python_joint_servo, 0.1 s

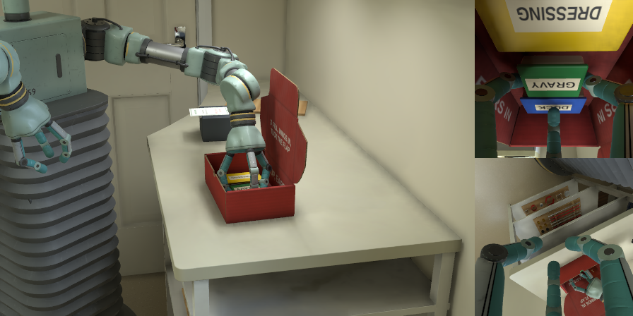R joints 86 59 -68 114 -103 106 112, 429 -217 169, -1 43 -90, -3 90 43, 35, tips 0 -26 146, 22 13 146, -22 12 146. L joints 78 32 -77 80 -130 85 105, 652 152 31, 31 -23 -92, 15 97 -20, 65, tips 0 44 147, 38 -24 147, -28 -16 145. Torso joints 335. Base. Camera 1481 -909 641, -59 72 -37, 78 63 0
right.servo_j([1.501, 1.034, -1.180, 1.991, -1.799, 1.844, 1.954])
right.gripper.move(0.035)
right.move_thumb(0.000, -0.026, 0.146)
right.move_index(0.022, 0.013, 0.146)
right.move_middle(-0.022, 0.012, 0.146)
left.servo_j([1.358, 0.563, -1.346, 1.389, -2.261, 1.478, 1.829])
left.gripper.move(0.065)
left.move_thumb(0.000, 0.044, 0.147)
left.move_index(0.038, -0.024, 0.147)
left.move_middle(-0.028, -0.016, 0.145)
torso.move(0.335)
base.move(0.000, 0.000, 0.000)

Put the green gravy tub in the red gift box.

right.move_index(0.022, 0.012, 0.147)
left.servo_j([1.357, 0.567, -1.346, 1.393, -2.260, 1.479, 1.829])
left.gripper.move(0.052)
left.move_thumb(0.000, 0.039, 0.146)
left.move_index(0.034, -0.017, 0.146)
left.move_middle(-0.032, -0.019, 0.146)
